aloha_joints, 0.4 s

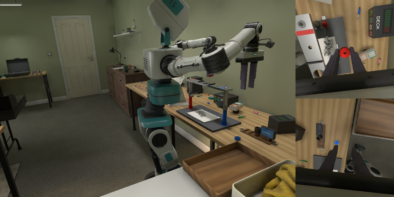R joints 128 77 -104 109 -74 109 -71, 368 -402 332, 0 0 -100, -97 -24 0, 42. L joints 106 37 -92 97 -76 96 -16, 464 163 287, 1 0 -100, 97 24 1, 31. Torso joints 378. Base. Camera -240 -1207 576, 13 95 -29, 98 -16 -7
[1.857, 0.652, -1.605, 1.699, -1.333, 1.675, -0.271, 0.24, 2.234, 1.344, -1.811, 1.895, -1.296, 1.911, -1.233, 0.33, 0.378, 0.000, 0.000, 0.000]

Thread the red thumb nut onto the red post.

[1.919, 0.871, -1.568, 2.013, -1.253, 1.716, -0.162, 0.00, 2.231, 1.347, -1.813, 1.900, -1.300, 1.906, -1.233, 0.33, 0.380, 0.000, 0.000, 0.000]
